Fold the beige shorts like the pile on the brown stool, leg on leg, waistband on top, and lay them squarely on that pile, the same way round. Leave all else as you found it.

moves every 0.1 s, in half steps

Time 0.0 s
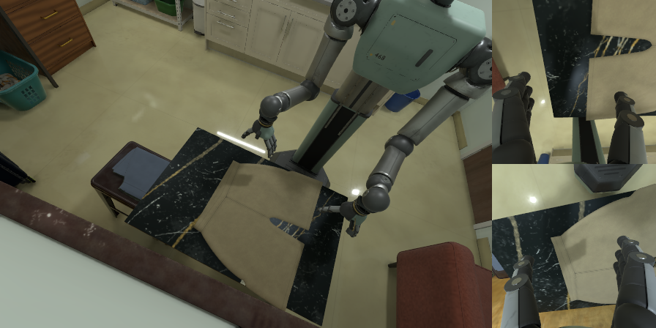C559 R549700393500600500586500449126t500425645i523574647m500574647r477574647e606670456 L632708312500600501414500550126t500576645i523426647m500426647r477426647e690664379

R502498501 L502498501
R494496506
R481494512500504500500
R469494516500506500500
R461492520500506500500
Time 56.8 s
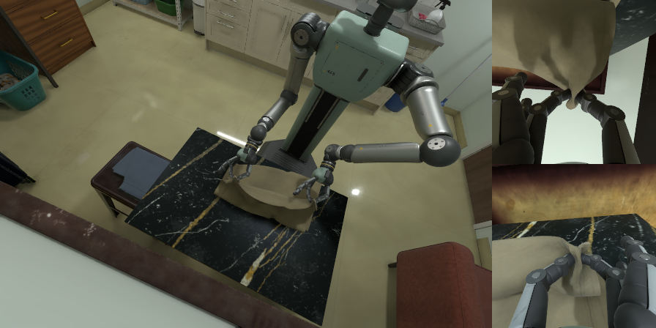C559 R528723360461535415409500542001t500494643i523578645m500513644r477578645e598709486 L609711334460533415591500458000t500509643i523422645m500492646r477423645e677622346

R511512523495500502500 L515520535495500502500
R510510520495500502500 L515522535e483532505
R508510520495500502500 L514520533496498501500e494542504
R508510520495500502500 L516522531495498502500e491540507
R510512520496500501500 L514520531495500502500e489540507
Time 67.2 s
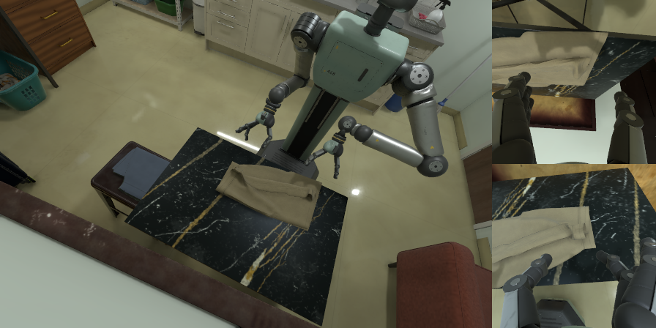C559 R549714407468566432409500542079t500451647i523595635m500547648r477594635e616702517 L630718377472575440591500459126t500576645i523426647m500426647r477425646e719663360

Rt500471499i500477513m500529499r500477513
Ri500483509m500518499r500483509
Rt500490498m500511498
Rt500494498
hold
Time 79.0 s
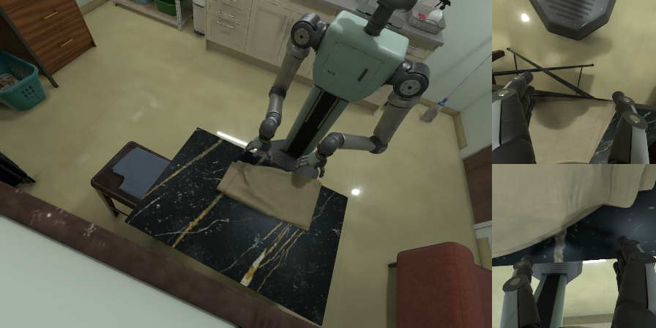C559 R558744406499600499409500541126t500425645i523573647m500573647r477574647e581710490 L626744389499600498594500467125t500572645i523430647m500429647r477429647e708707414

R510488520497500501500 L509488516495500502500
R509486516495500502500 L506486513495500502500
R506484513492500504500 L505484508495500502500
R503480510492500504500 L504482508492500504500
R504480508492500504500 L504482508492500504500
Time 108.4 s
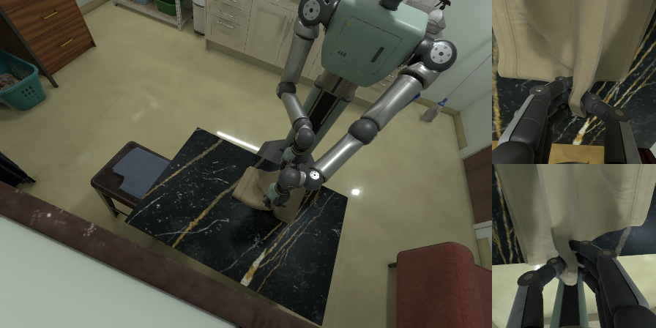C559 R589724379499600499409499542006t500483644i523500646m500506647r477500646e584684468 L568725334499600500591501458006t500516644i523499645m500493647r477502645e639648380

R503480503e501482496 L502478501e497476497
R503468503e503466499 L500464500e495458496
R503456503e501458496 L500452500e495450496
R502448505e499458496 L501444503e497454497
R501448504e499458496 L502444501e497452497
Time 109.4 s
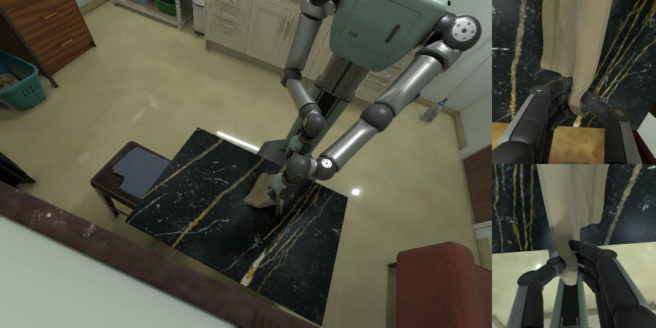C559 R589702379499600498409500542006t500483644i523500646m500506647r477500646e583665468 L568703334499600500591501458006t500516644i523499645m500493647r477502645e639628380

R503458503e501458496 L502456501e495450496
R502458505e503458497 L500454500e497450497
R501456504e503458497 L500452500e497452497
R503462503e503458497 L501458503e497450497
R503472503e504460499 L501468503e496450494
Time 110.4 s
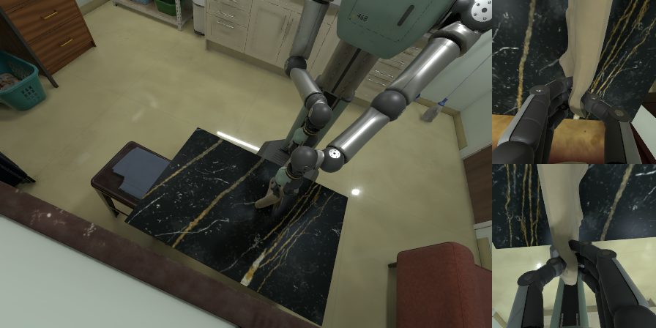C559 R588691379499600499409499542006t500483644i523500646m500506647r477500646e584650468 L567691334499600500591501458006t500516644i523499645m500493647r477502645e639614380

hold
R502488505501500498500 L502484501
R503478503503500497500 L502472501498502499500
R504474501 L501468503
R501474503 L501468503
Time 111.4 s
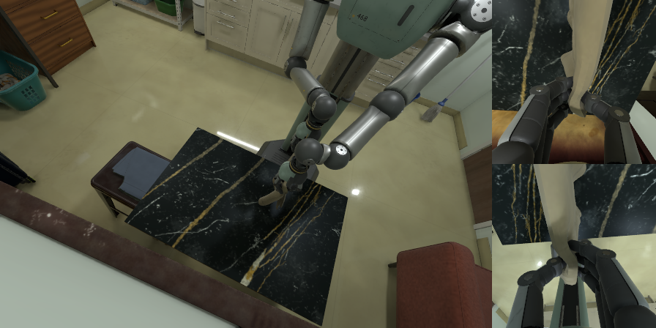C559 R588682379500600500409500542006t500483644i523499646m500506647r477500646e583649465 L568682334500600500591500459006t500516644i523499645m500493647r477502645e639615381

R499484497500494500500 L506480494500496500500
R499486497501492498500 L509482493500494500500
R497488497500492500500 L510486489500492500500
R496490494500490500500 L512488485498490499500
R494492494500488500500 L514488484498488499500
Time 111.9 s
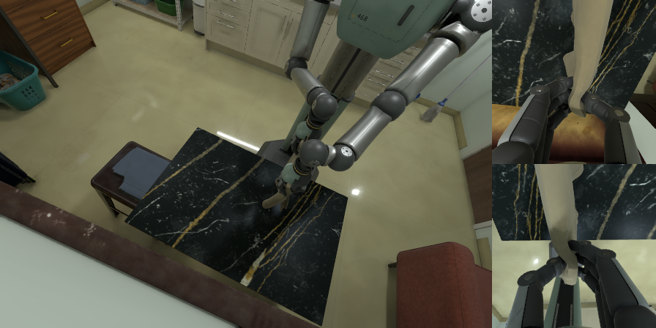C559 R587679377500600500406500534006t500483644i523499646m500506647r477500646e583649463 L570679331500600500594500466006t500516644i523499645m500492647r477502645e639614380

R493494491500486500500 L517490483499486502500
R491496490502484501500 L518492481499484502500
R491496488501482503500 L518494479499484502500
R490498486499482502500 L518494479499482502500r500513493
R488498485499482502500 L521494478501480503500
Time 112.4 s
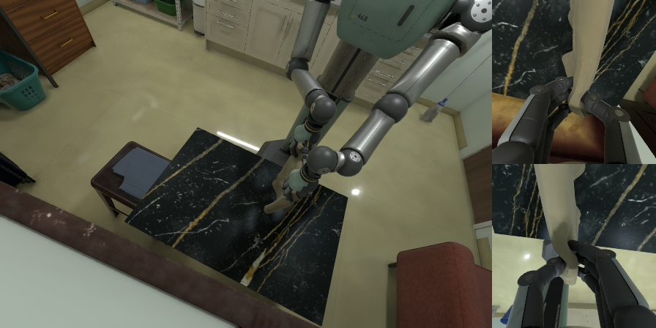C559 R584679374499600501402499521006t500483644i523499646m500506647r477500646e583647460 L574679326499600500598501479006t500516644i523499645m500492647r477503645e642616379

R488498485499480502500 L521494476501480503500
R487498483499478502500 L524496475499480502500
R486496480499478502500 L523496477499480502500
R486496480501476503500 L525496477499478502500
R486498480501476503500 L528496476499476504500
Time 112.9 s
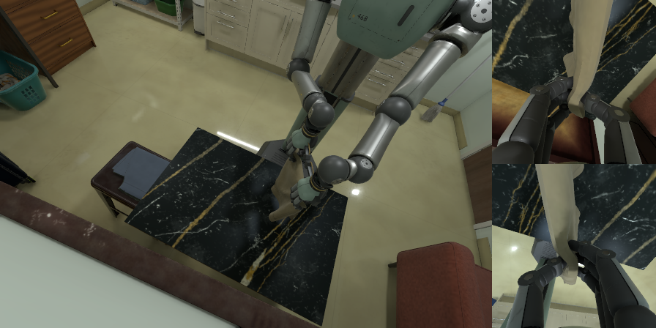C559 R580679367497600501400497499005t500483644i523499646m500506647r477500646e583645455 L580679318497600500600503501006t500515644i523499645m500492647r477504645e645617377

R485498477499476504500 L528496476501476504500
R484498475499474504500 L527494478501476504500
R484498473499474504500 L527494478499476504500
R482498472498474506500 L529496479498474506500
R484498473498474506500 L528496480498474506500
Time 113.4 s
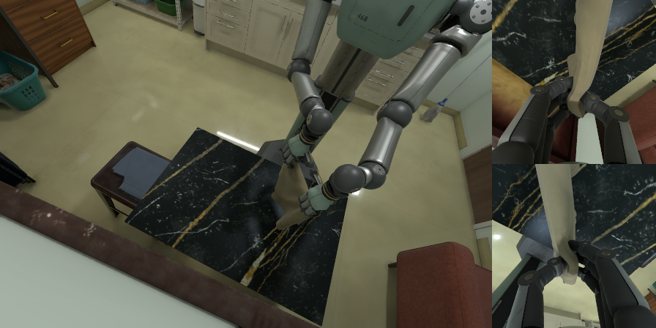C559 R576679359493600498403493476005t500484644i523499646m500507647r477500645e582642449 L587679312492600498597508524005t500515643i523499645m500492647r477504645e649621378

R483496470498474506500 L528496480498474506500
R484498469498474506500 L528496480498476506500
R484498469497474508500 L528496482498476506500
R484498469497474508500 L525496484495474507500
R484496467495474507500 L524496485495474507500
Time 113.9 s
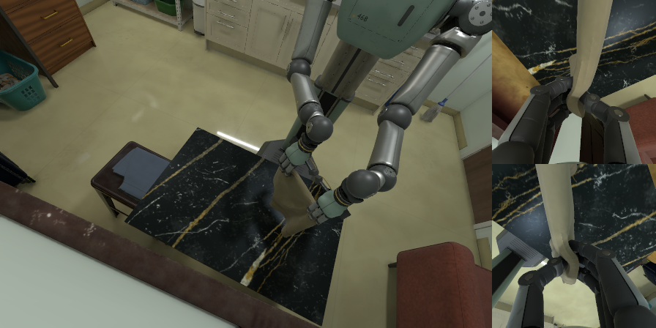C559 R572679351489599495411487456005t500484644i523499646m500507647r477499645e580638443 L593679307488599494589513544005t500514643i523499645m500491647r477504645e654626379

R486496467495474507500 L524496485495476507500
R486498469495474507500 L524496487495476507500
R486498467494476506500 L523496489495476507500
R486498467494476506500 L523496489495478507500
R488496468494478506500 L520496490494478506500
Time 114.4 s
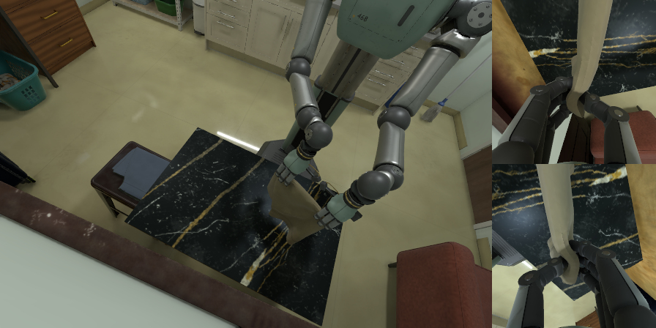C559 R568679341485598487424480438005t500485644i523499646m500507647r477499645e577634438 L599679303484598487576521562005t500514643i523499645m500491647r477504644e658631382

R489498471494478506500 L520496492494478506500
R489496471494478504500 L517496493494480504500
R489498473494480504500 L517498495494482504500
R491496473494482506500 L515498495494482504500
R492498476494482506500 L514498497494484504500
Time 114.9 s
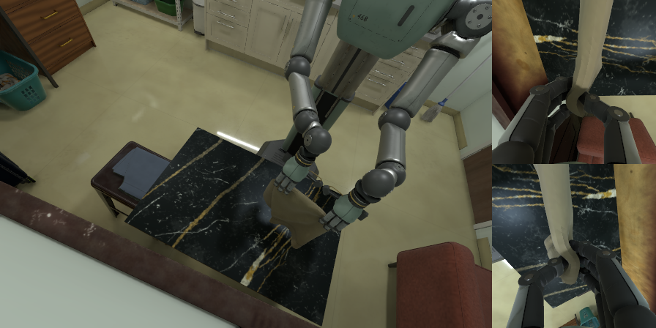C559 R566679331483596479439473425005t500485644i523499646m500508648r477499645e574630434 L603679300483596478561528574005t500514643i523499645m500491647r477505644e663635385

R493496478494484504500 L511496498494484504500
R492496480495486502500 L511496500494486504500
R493498483495486502500 L510496497494488504500
R495496485495488502500 L509498499497490503500
R496496488497490503500 L508498501497492503500
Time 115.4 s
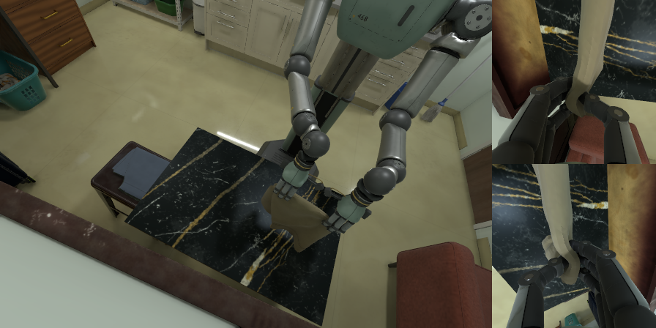C559 R565679325483595473449468420005t500485644i523499646m500508648r477499645e573628431 L606679299482594472551533580005t500513643i523499645m500491647r477505644e667637387

R495498492497494503500 L506496500497492501500
R496498494497496501500 L504496501497494501500
R496496499497496501500 L502496501
hold
hold
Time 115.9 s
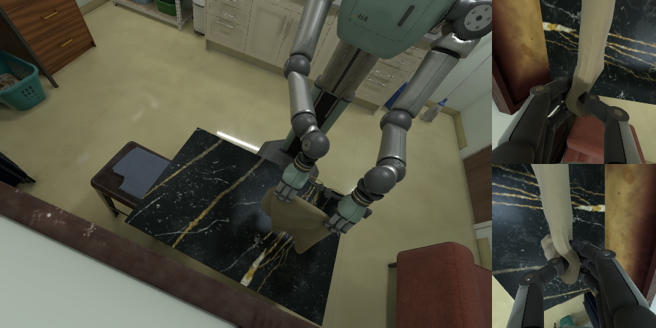C559 R565679323483594471452466419005t500485644i523499646m500508648r477499645e572627431 L606679298482594470548535581005t500513643i523499645m500491647r477505644e668638387

hold
R497498503
hold
hold
hold
hold
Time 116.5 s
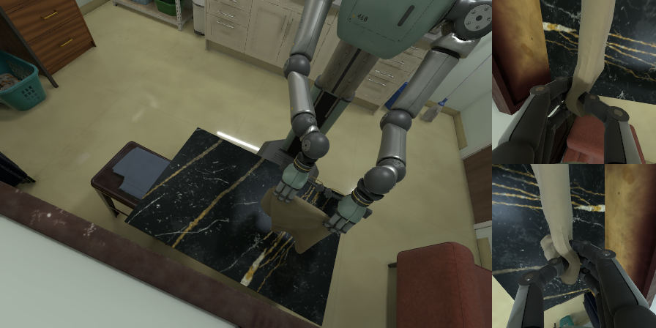C559 R565679323483594471452466419005t500485644i523499646m500508648r477499645e572627431 L606679298482594470548535581005t500513643i523499645m500491647r477505644e668638387

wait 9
B500498500
B501494500
B502489501
B504483501
B505478501
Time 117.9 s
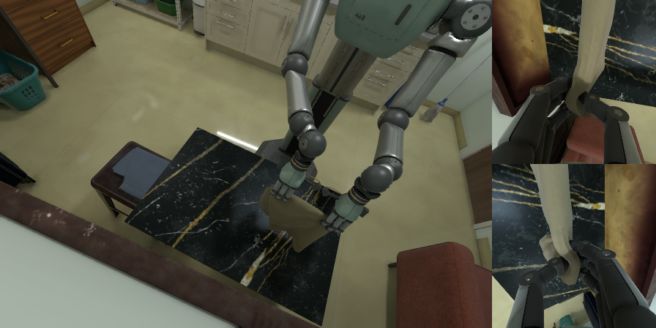C559 R561679324483594471453466419005t500485644i523499646m500508648r477499645e568627432 L603679299482594470548535581005t500513643i523499645m500491647r477505644e664638389

B505474502
B506469502
L502496505 B507465502
B508460503
B509456503
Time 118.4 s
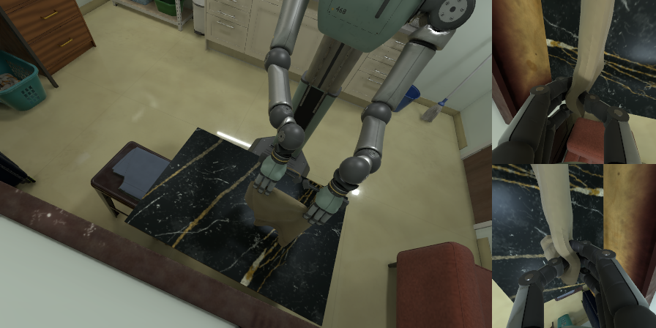C559 R545679330483594470453466418005t500485644i523499646m500508648r477499645e551627437 L587679305482594470547535581005t500513643i523499645m500491647r477505644e648638395

B510451503
B510449503
B511445504
B512441504
B513438504
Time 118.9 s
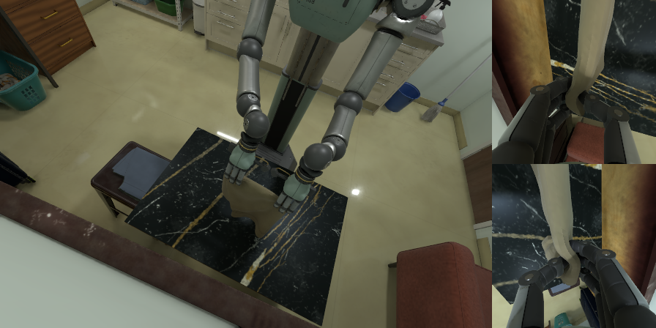C559 R519679338484594470454466418005t500485644i523499646m500508648r477499645e524627445 L561679314483594470546535582005t500513643i523499645m500491647r477505644e621638404

B513436504
B513434504
B513433504
B515430505
B515431505
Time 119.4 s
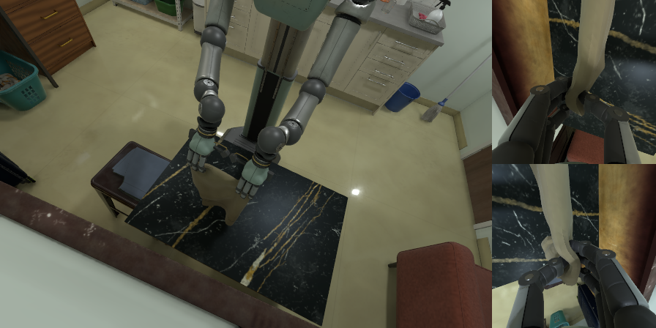C559 R489679347484594470455466417005t500485644i523499646m500508648r477499645e489627455 L532679323483594470545535582005t500513643i523499645m500491647r477505644e587638416

B515428504
B514427505
B515427505
B514429504
B514429504
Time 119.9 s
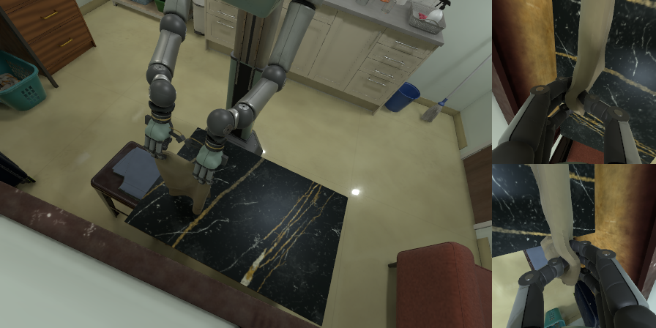C559 R449679358485594470457466416005t500485644i523499646m500508648r477499645e451627465 L492678335484594469543535583005t500513643i523499645m500491647r477505644e549638428

B514429505
B514432505
B514432504
B514434504
B513437504
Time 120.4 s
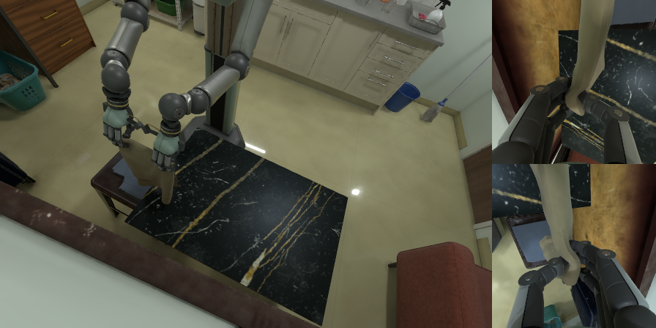C559 R414679367485594469458466416005t500485644i523499646m500508648r477499645e414627474 L458679345484594469542535584005t500513643i523499645m500491647r477505644e513638438

B512441504
B512442504
B511445504
B510449503
B509453503
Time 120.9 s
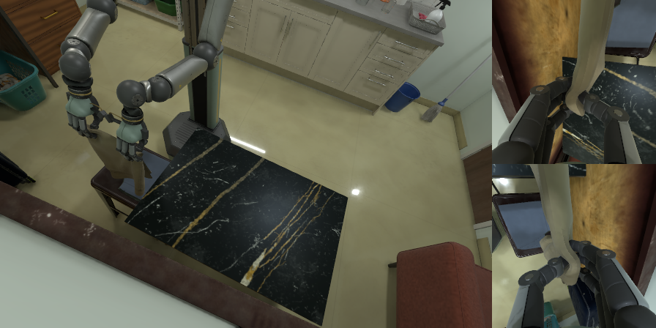C559 R386679374486594469460466415005t500485644i523499646m500508648r477499645e384627481 L430679352485594469540535585005t500513643i523499645m500491647r477505644e484638447

B509457503
B508461503
B507466502
B506470502
B505475502
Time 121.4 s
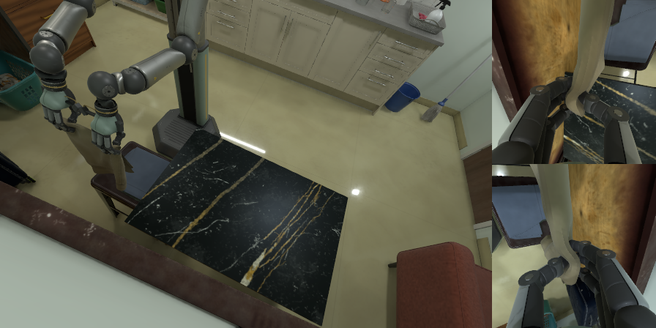C559 R367679378486594469460466415005t500485644i523499646m500508648r477499645e364627485 L411679357485594469540535585005t500513643i523499645m500491647r477505644e464638452

B504479501
B503484501
B502489501
B501495501
hold
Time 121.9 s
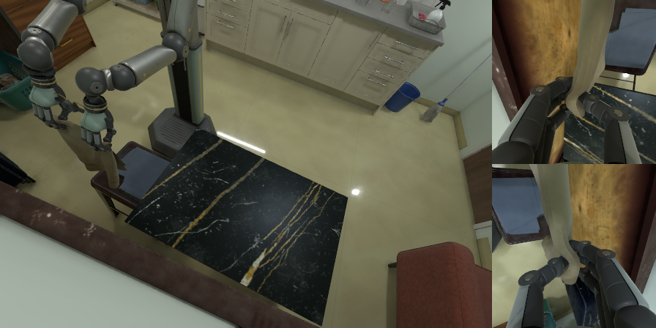C559 R360679380486594469461466414005t500485644i523499646m500508648r477499645e357627487 L404678359486594468539535585005t500513643i523499645m500491647r477505644e457638454

hold
hold
hold
hold
hold
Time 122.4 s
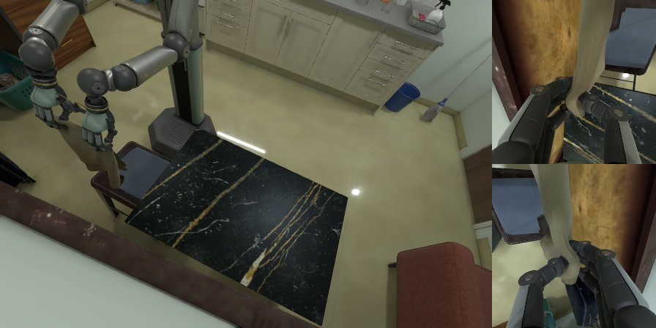C559 R360679379486594469461466414005t500485644i523499646m500508648r477499645e357627487 L405679359485594469539535585005t500513643i523499645m500491647r477505644e457638454

hold
hold
hold
R501498504
hold
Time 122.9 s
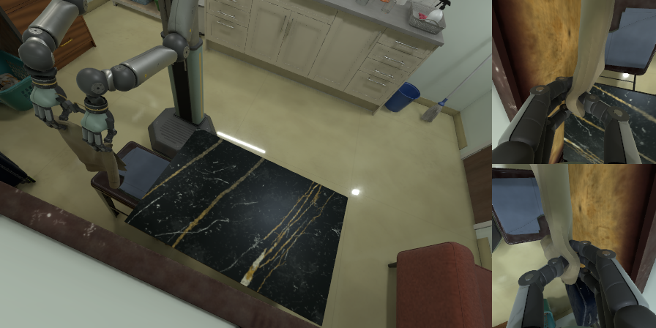C559 R360679379486594469461466414005t500485644i523499646m500508648r477499645e357627487 L404679359485594469539535585005t500513643i523499645m500491647r477505644e457638454

hold
R497496503
hold
hold
hold
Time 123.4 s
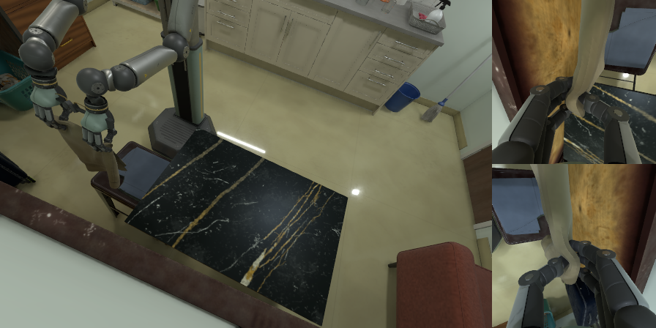C559 R360679379486594469461466414005t500485644i523499646m500508648r477499645e357627487 L404679359485594469539535585005t500513643i523499645m500491647r477505644e457638454

hold
hold
hold
hold
hold
hold
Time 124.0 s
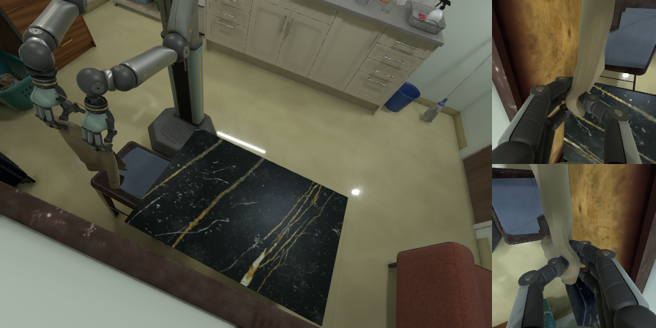C559 R360679379486594469461466414005t500485644i523499646m500508648r477499645e357627487 L404679359485594469539535585005t500513643i523499645m500491647r477505644e457638454

hold
hold
hold
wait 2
R496496499497500501500 L498498499497500501500
R495496496495502502500 L496500494495500502500
